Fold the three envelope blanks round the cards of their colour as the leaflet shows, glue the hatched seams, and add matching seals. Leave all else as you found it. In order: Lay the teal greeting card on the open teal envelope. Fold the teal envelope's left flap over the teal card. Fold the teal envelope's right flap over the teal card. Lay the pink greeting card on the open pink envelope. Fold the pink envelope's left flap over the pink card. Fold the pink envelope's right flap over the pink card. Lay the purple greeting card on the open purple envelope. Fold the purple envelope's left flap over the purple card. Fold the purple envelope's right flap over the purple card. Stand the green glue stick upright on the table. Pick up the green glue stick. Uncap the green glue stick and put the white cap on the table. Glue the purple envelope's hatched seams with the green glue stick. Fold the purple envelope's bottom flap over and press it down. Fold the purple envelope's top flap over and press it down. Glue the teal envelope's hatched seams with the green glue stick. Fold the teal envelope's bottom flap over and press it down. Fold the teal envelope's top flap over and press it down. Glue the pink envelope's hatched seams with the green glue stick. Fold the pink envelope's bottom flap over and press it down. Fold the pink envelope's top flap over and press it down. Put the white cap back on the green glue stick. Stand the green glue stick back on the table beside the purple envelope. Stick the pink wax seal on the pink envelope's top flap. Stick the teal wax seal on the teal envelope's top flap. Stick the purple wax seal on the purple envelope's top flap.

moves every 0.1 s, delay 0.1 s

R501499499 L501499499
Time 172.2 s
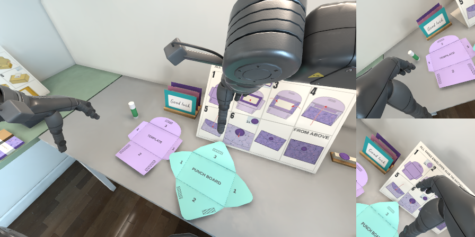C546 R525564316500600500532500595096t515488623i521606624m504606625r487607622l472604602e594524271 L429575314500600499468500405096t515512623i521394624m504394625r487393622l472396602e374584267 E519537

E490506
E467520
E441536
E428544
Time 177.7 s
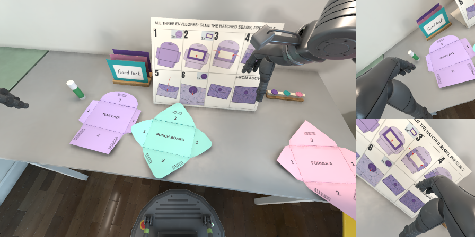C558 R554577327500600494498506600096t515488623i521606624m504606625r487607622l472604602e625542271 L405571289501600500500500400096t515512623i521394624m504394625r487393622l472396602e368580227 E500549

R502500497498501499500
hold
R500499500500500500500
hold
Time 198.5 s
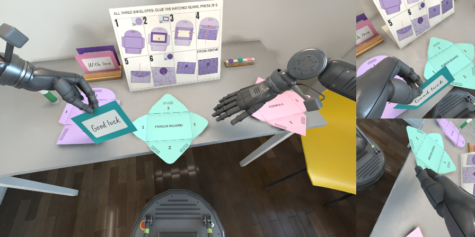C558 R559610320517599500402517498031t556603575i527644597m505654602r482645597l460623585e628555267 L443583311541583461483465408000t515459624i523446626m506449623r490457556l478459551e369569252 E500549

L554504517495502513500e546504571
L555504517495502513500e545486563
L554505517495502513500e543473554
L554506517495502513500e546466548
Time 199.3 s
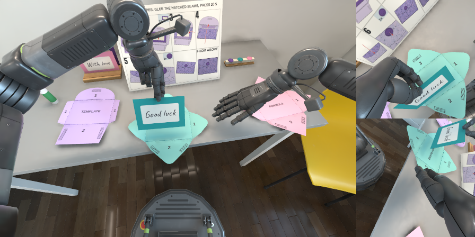C558 R559610319517599500401517498031t556603575i527644597m505654602r482645597l460623585e627555267 L488589325505584446496446416000t515459624i523446626m506449623r490457556l478459551e409556301 E500549

L504500500500500501500
L497499498
hold
hold
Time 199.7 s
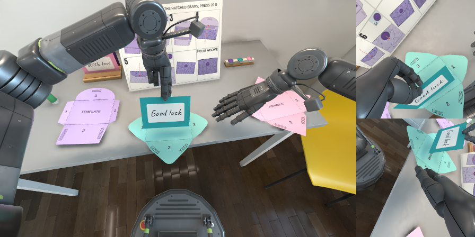C558 R559610319517599500401517498031t556603575i527644597m505654602r482645597l460623585e627555267 L490589326503584446497446416000t515459624i523446626m506449623r490457556l478459551e416554304 E500549

L500499499500500499500
L499499500
hold
hold
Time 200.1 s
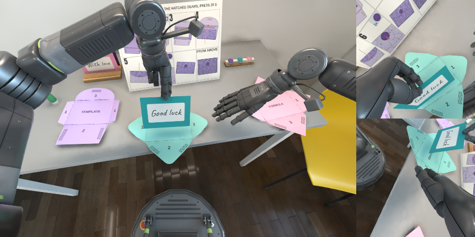C558 R559610319517599500401517498031t556603575i527644597m505654602r482645597l460623585e627555267 L490589326503584446497446416000t515459624i523446626m506449623r490457556l478459551e416555304 E500549

hold
L498509502493500498500t499491497
L498519504486500497500
L498524505483501497500
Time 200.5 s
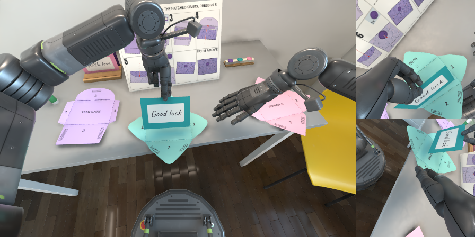C558 R559610319517599500401517498031t556603575i527644597m505654602r482645597l460623585e627555267 L490592327505580440496440420000t515459624i523446626m506449623r490457556l478459551e416556304 E500549

L498523506483501497500
L498523505484501496500
L499523504484500496500
L499524505484500497500
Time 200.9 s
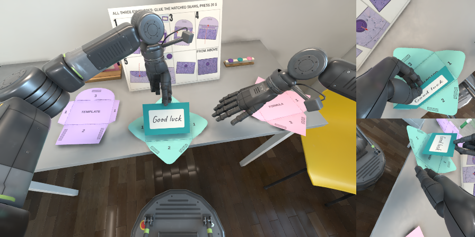C558 R559610319517599500401517498031t556603575i527644597m505654602r482645597l460623585e627555267 L490602329508562422491422438000t515459624i523446626m506449623r490457556l478459551e420563304 E500549

L498524505485501498500
L498521503488500498500
L499516501492500499500
L499508500
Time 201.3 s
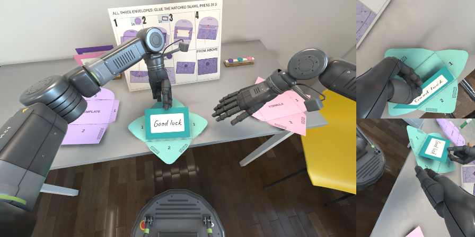C558 R559610319517599500401517498031t556603575i527644597m505654602r482645597l460623585e627555267 L489611330509544411489411455000t515459624i523446626m506449623r490457556l478459551e428569305 E500549

hold
hold
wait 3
L498499499
hold
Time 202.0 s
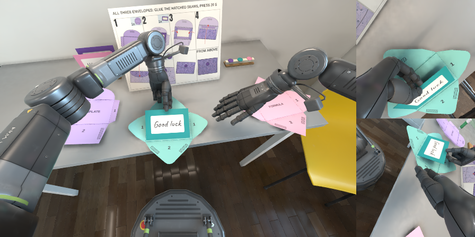C558 R559610319517599500401517498031t556603575i527644597m505654602r482645597l460623585e627555267 L490612331509543410489411457000t515459624i523446626m506449623r490457556l478459551e429571305 E500549

hold
hold
Lt500495499i500502500m500502499
Lt501500500i500501500m500501500
Lt500501500i500499500m500499500
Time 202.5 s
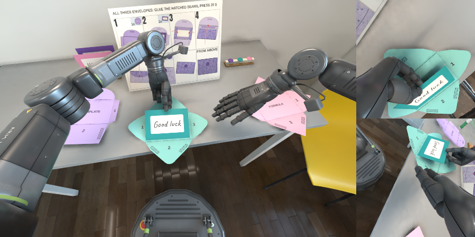C558 R559610319517599500401517498031t556603575i527644597m505654602r482645597l460623585e627555267 L489612331509543410489411456000t515460624i523446626m506449623r490457556l478459551e429571305 E500549

Lt500502500i500498500m500498500
Li500497500m500497500
Lt500503500i500497500m500497500
Lt500506500i500493500m500493501r500501504l500500502
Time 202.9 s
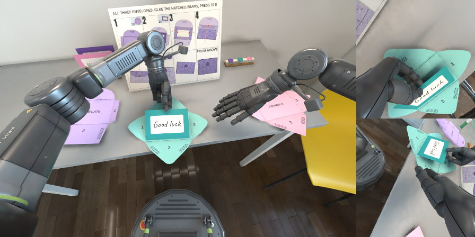C558 R559610319517599500401517498031t556603575i527644597m505654602r482645597l460623585e627555267 L489612331509543410489411456001t515462625i524444626m506447623r490457556l478459551e429571305 E500549

Lt500506500l500501503
Lm500494502r500502507l501502506
hold
Lm501498501r499499503l500500503
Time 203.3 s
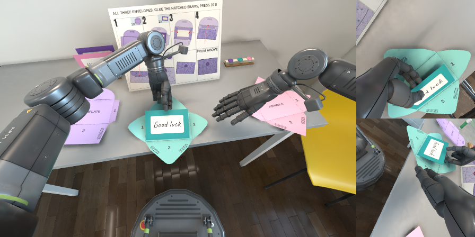C558 R559610319517599500401517498031t556603575i527644597m505654602r482645597l460623585e627555267 L489612331509543410489411456014t515468625i524438626m506440624r490458560l478460554e429571305 E500549

Li500500499r500500502l500500502
R490498498500500497500 L499495504503500500500r500500502l500500502
R473496497500500492500 L498489512510500500500l501501502
R459493497501499489500 L497476513514500500500
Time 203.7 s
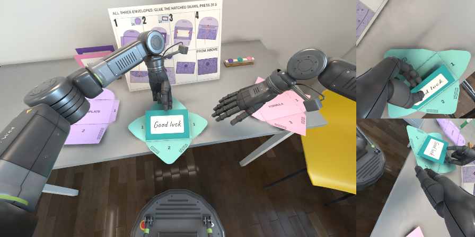C558 R558610319518598500402518498030t556603575i527644597m505654602r482645597l460623585e626554268 L489612331509544411489411455015t515468625i524438625m507438625r490459564l478460558e429570305 E500549

R455493497501499488500e470491540 L496460506514501500500r500501501e487474502
R466494496501500491500 L492461498512505499500
R484496497 L483478491510511497500
R496499498 L476496488508515495500
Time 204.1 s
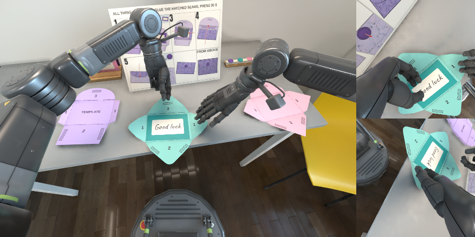C558 R542608318534594501406534497030t556603575i527644597m505654602r482645597l460623585e616552283 L488599335506561421487422439015t515468625i524438625m507438625r490460566l479461559e424562305 E500549

L473503488508516495500
L472505488508516495500
L472505487508516495500
L473504487508516494500
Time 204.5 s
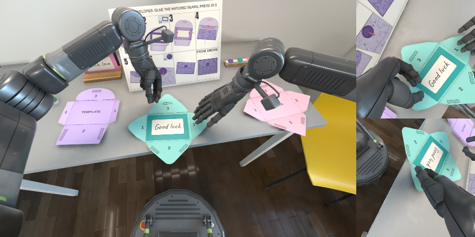C558 R541608318534594501406534497030t556603575i527644597m505654602r482645597l460623585e615552283 L476600331494570429467432435015t515468625i524438625m507438625r490460566l479461559e411563300 E500549

L473504487508516494500
L473504487508516495500
L472504487508517495500
L473504488508517495500
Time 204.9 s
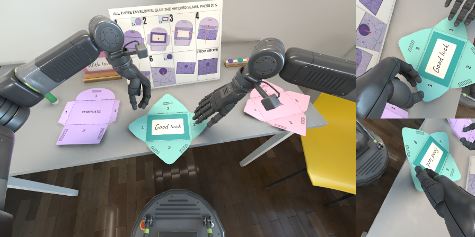C558 R541608318534594501406534497030t556603575i527644597m505654602r482645597l460623585e615552283 L464603326484579441446443437015t515468625i524438625m507438625r490460566l479461559e398566293 E500549

L473504488508516495500
L472505487508516495500
L472505487508516495500e473498473
L473504487508516495500
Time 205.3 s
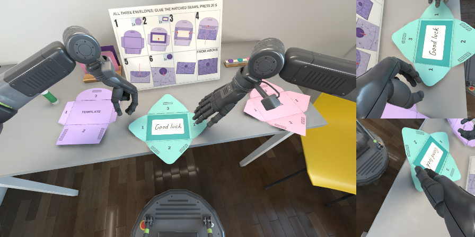C558 R541608318534594501406534497030t556603575i527644597m505654602r482645597l460623585e615552284 L452605322478587457428455447015t515468625i524438625m507438625r490460566l479461559e386567282 E500549

L473504487508516495500
L473504487508516495500
L472505487508516494500
L472505487508516494500
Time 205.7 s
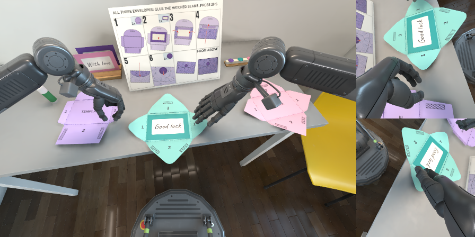C558 R541607318534594501406534497030t556603575i527644597m505654602r482645597l460623585e615552283 L441607317476593473414467461015t515468625i524438625m507438625r490460566l479461559e376566269 E500549

L472505487508516495500
L472505487508516495500
L473504487508516495500
L479503490506513496500
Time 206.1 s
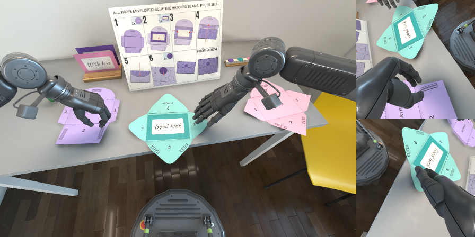C558 R542607318534594501406534497030t556603575i527644597m505654602r482645597l460623585e615552284 L428610312480598491404478480015t515468625i524438625m507438625r490460566l479461559e368563254 E500549

L489501495
hold
hold
hold
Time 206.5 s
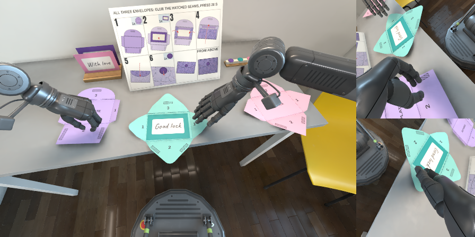C558 R542607318534594501406534497030t556603575i527644597m505654602r482645597l460623585e615552284 L423611310483599498402483490015t515468625i524438625m507438625r490460566l479461559e366561247 E500549

hold
hold
L502499498
hold
hold
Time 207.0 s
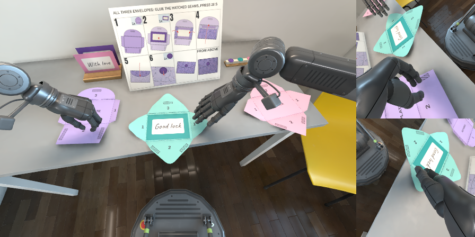C558 R541607318534594501406534497030t556603575i527644597m505654602r482645597l460623585e615552284 L423611310483599498402483490015t515468625i524438625m507438625r490460566l479461559e366561248 E500549

hold
Lt504499500i501495501m500499500
Lt527488497i502477502m500485504r500501505l500500502
Lt545469484i504445492m500453503r498491535l500500514
Lt545453469i502434479m499426489r494449554l492479540
